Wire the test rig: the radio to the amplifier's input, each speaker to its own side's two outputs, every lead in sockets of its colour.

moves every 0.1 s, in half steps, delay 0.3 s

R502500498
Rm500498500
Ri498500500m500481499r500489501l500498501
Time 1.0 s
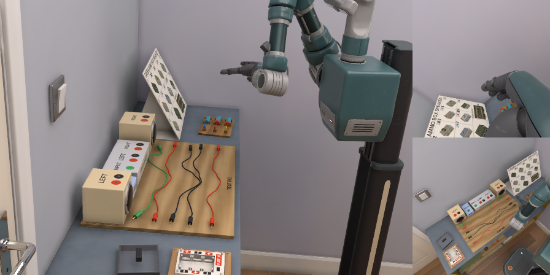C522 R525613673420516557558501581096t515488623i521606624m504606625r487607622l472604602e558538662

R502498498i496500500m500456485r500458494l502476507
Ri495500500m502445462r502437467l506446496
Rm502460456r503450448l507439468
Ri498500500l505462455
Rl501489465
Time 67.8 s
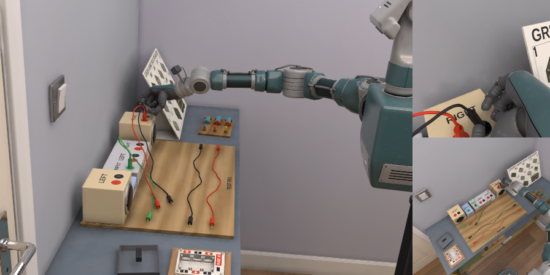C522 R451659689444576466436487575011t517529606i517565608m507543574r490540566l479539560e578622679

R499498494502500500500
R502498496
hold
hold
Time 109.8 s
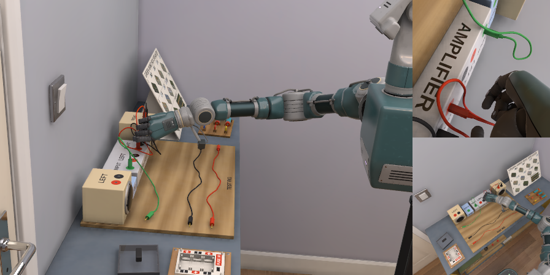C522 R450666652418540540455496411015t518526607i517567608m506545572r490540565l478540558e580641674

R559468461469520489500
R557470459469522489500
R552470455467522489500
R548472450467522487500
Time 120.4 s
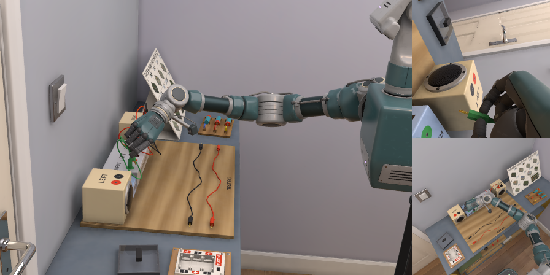C522 R450658594435573478504475403001t518535606i519558607m506545563r490543556l478542551e555639652

R486528499518476517500
R490526499513482513500
R496518498509488507500
R500512498504494504500
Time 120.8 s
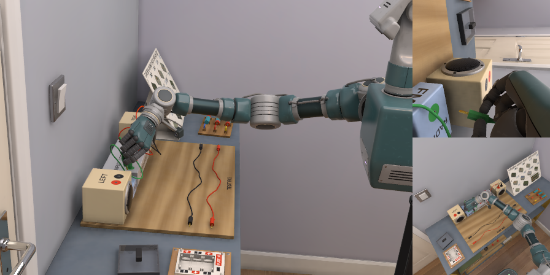C522 R445664595430566474526490404001t518535606i519558607m506545563r490543556l478542551e549638644

R502504500502498502500
hold
hold
hold
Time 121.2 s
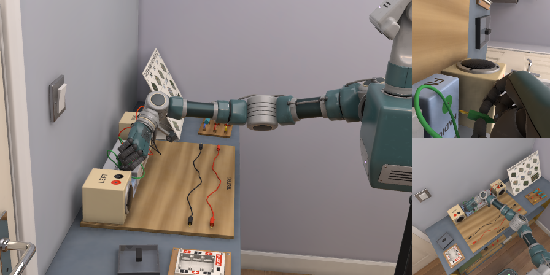C522 R443668594428564471536498407001t518535606i519558607m506545563r490543556l478542551e547637639

R508506497497502506500
R514510497495506510500
R518514498493506511500t500505498
R514506499495504509500
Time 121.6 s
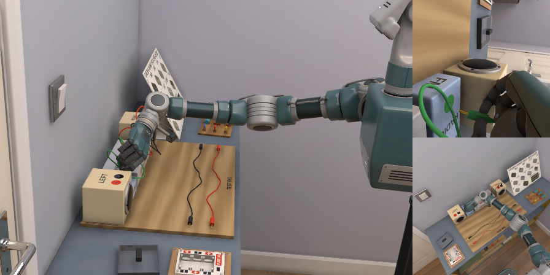C522 R443668595428563471536498407001t518535606i519558607m506545563r490543556l478542551e547637639

R508508497496502504500
R504506496
R502508496
R502506498
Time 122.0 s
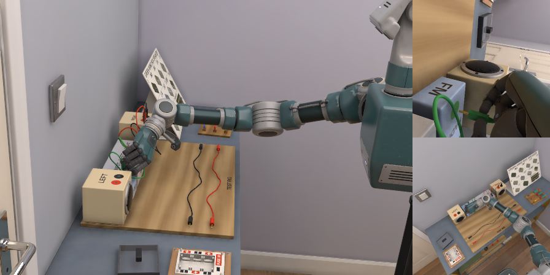C522 R445670595423557472532497405001t518535606i519558607m506545563r490543556l478542551e552643644

R500504498
R502504498500500502500
R502504498499502506500
R506504499495504509500
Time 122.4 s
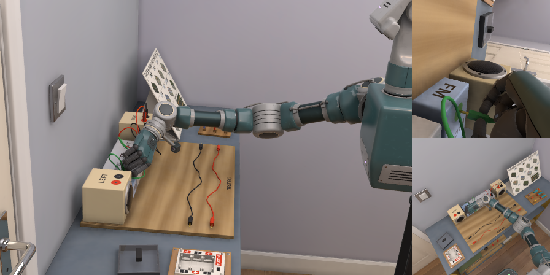C522 R445672595423557472532496405001t518535606i519558607m506545563r490543556l478542551e552644643

R508504499491508515500
R508506499489510517500t501505498i501495497
R508504499491508513500t501506498i501494497e521524512
Rt502507497i501493496
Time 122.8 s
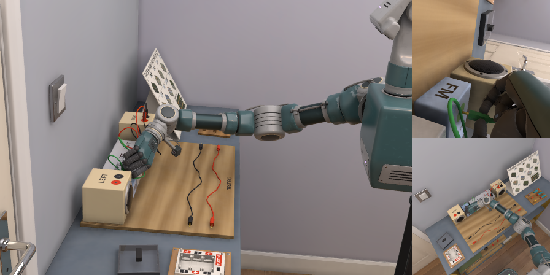C522 R445673595420553472531495405001t517535606i519558607m506545563r490543556l478542551e554646644

Rt502509496
Rt502510495i501492495
Rt503513493i503489493
R502504498t504519488i504483489r500500501
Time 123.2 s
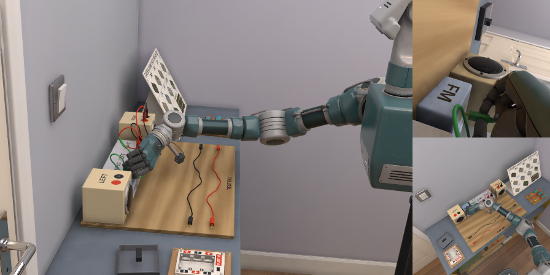C522 R446673596415545473526493404001t517535606i518558607m506545563r490543556l478542551e558651647

R502508498t504520487i503482488
R502510500t504520487
R504508496t504516491i502485491
R504502496t502505498i502494497
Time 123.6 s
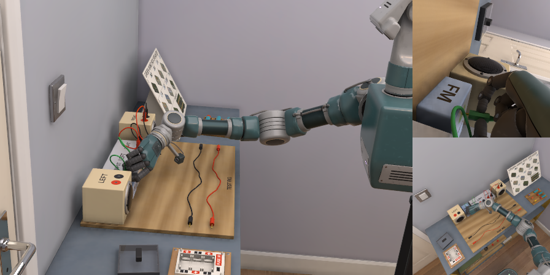C522 R445673596415545473526493404000t516536606i521558607m506545563r490543556l478542551e558651647

R504496496t501499500i502501500
R502492496t500498500i501502500
R502488498t500498500i500503500
R502476498t500498500i501502500
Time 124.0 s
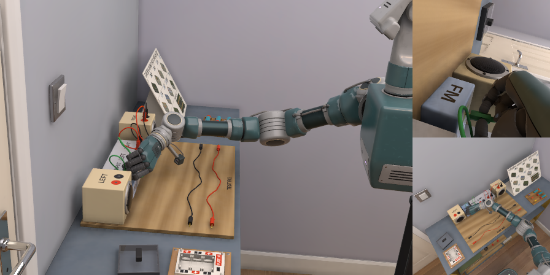C522 R445674596415545473526493404000t516536606i520557607m506545563r490543556l478542551e558652646

R500466498t501500500i498499500m500499511r500497510l501497509
R500468498t501500500i498496501
R500480498
Ri500495500
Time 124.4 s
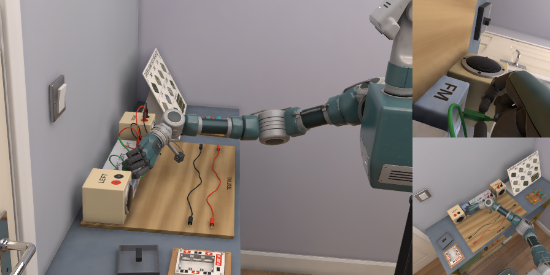C522 R445671595415545473526493404004t516533606i521560607m506545563r490543557l478542551e558651647

R502498498i501495500
R502502498i501495499
R502504498i501495499
R504506498i500495499
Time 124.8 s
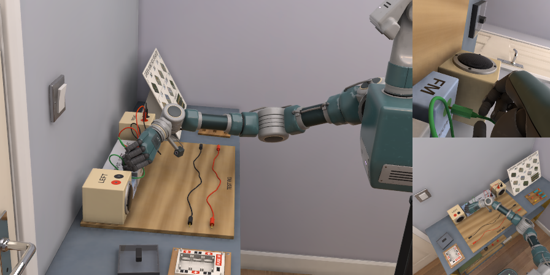C522 R445668596415545473527493404001t517533606i519554608m507544574r490540566l479539560e557649647

R504508498i500498500
R504514498t501508497i501494496m500500499r500501498l500500499
R504520498t503516492i503488491m500500497r500500497l501500497
R506526499t504522487i504482485r500500497
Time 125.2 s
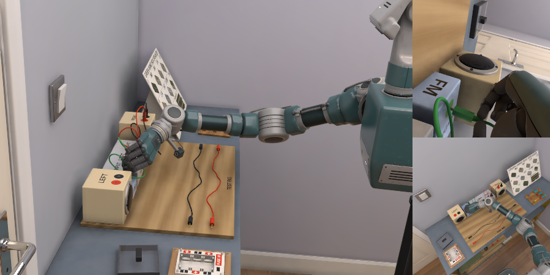C522 R445668595415545473527493404000t517533606i519550608m507544574r490540566l479539560e557649647

R506532499t504521488m500500497r500500497l501501497
R506534499m500500497r500500497l501500497
R508538501m500500497r500500497
R506538501t505520488m500500497r500500497l500500498
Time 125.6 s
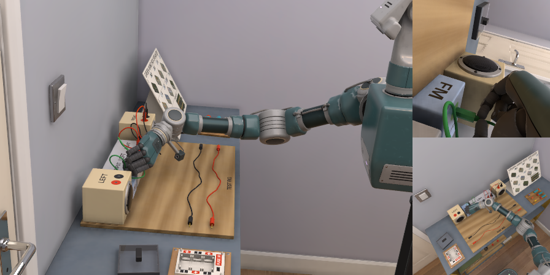C522 R446670595415545473526493404000t516536605i520550607m507544571r490540563l479539557e558651647

R506538501t506520488m500500497r500501497l500500498
hold
Rm500500497r500501498l500501498
hold
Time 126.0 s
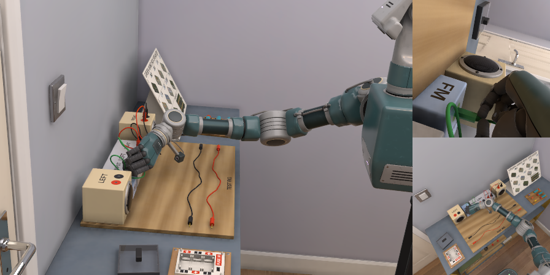C522 R446671595414544473526492404000t514537605i519550607m507544567r490540559l479539553e558651646

R508542501
R508546501m500501498r499501499l500501499
R508548501
R508544501
R504526502i505481484r500501499l500501499
R500506500i505481485
R500496500t505513492i503489490m500500502r500500501l500500501e497488508
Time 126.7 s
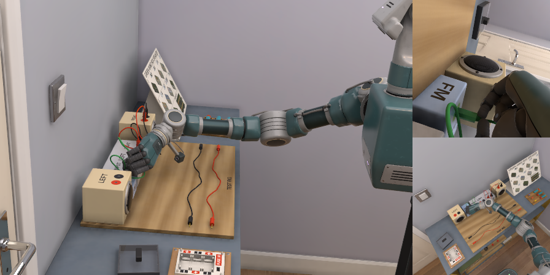C522 R446671595414543473526492404000t514537605i519550607m507545563r490542557l478541551e558652646

R500488500t504501499i500504498m500499507r500499504l501499503e499488508
R502486500t503493501i498515501m499500507r500500506l501498507
R506484497500500502500t503490503i498517501m499499508r500499505l500499504
R512490499t501489503i498513501
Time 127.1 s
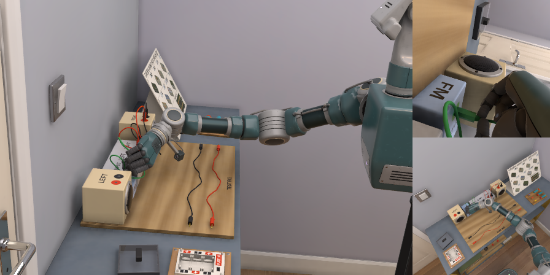C522 R445671595415546473527493404000t515538605i519550607m507545563r490542556l478542551e557650646

R514494501500500500500t500495501i499505500m500499504r500500502l500500502
R522490502498504496500i499500500m500500502r500500502
R532484503495508492500i500499500r500500502
R544478502491514487500r500500502l501500501
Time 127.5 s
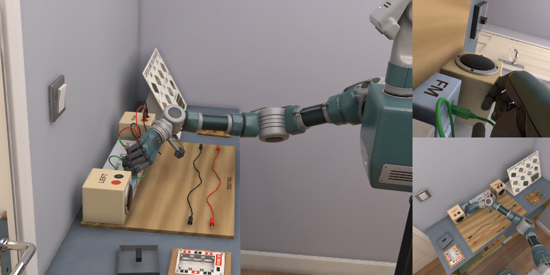C522 R446668596415545473526493404011t518529607i517567608m506543572r490541562l478540556e558649648

R550476502484518481500
R552476501482522478500r500499501
R552476499482524476500l500499501
R552474497480524476500e535474549
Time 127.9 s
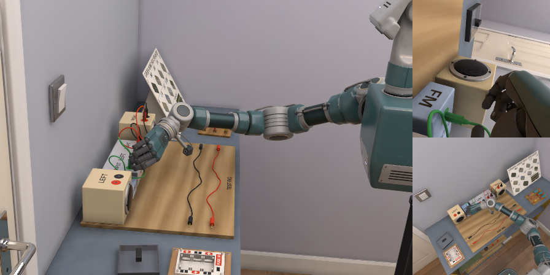C522 R452666597416549476521488403013t518527607i517567608m506543574r490541565l478540558e563650654

R554474495480524476500e532470545
R554476495480524476500e530472540
R553478489480524476500
R551482487480526476500
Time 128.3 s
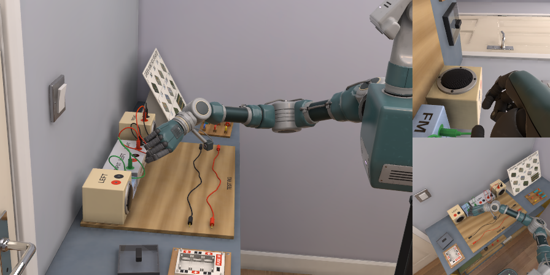C522 R462661597422560482502474404013t518527607i517567608m506543574r490540566l479539559e571647664

R551480485482526476500
R551482481480524474500
R550484479480524474500
R550488475480526474500
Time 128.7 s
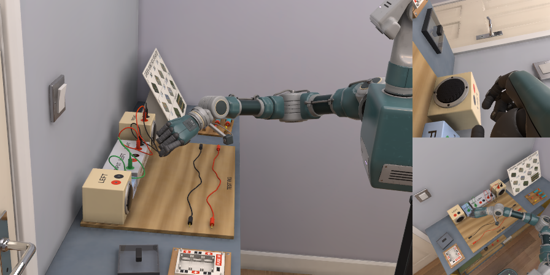C522 R473657596430570486481462410013t518527607i517567608m506543574r490540566l478539560e576641672

R550488471482526476500
R547490470480526476500
R545494468480524476500
R545498466480524476500
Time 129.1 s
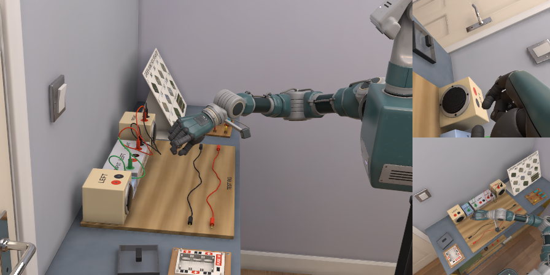C522 R484654593442580486458456420013t518527607i517567608m506543574r490540566l478539560e580642674

R545500464482524476500
R543504462482524476500
R541508462480524476500
R539512460480524476500
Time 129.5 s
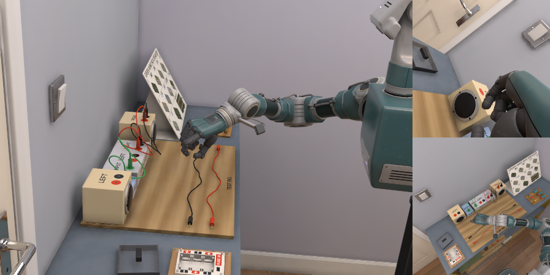C522 R493653587454587483438455436013t518527607i517567608m506543574r490540566l478539560e580647672

R537516461482524476500
R535520461482524476500
R533524463482526476500
R531530467482524476500e497532470
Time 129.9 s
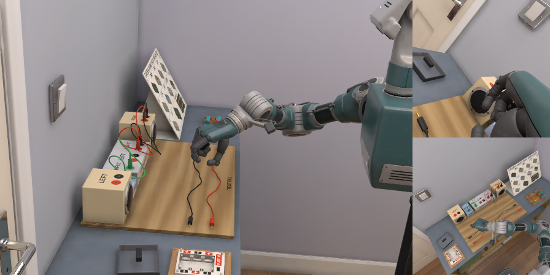C522 R503656578468592477419461456013t518527607i517567608m506543574r490540566l478539560e577655665

R527536469482524476500e501532472
R524542472480524476500e508534473
R520546474480524476500e514538473
R514550481482524476500
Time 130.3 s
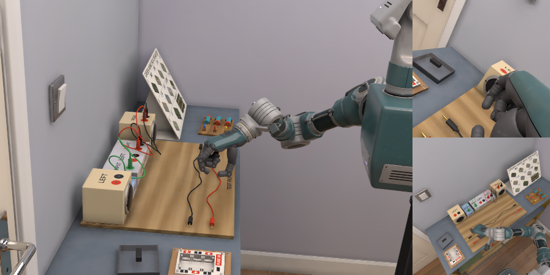C522 R509660572479593470408470473013t518527607i517567608m506543574r490540566l478539560e576660659

R511550487482524476500
R509548491484522477500
R507544493486518481500
R503532494489512487500
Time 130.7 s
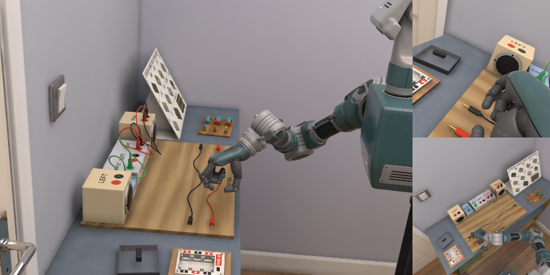C522 R513670567489591460401485493013t518527607i517567608m506543574r490540566l478539560e579668653

R502520496493508493500
R502508498
hold
hold
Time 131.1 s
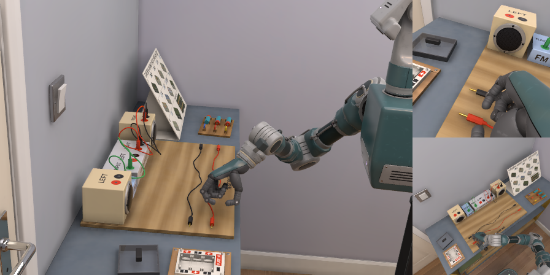C522 R515678565496587451400499507013t518527607i517567608m506543574r490540566l478539560e583673650

R494510497
R486522495500498500500
R479536492
R479542492500498500500
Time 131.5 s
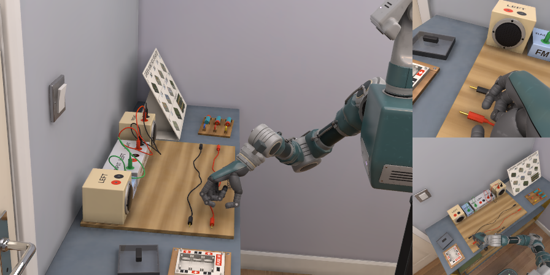C522 R515680565496587450400500508013t518527607i517567608m506543574r490540566l478539560e584674650

R487542493
R496534496
R500522498
R502514500
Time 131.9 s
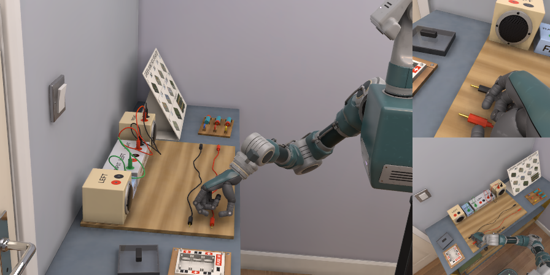C522 R510687564497587450400501507013t518527607i517567608m506543574r490540566l478539560e585675648

R502506500500500500500
hold
Ri500499500
Rt499500500
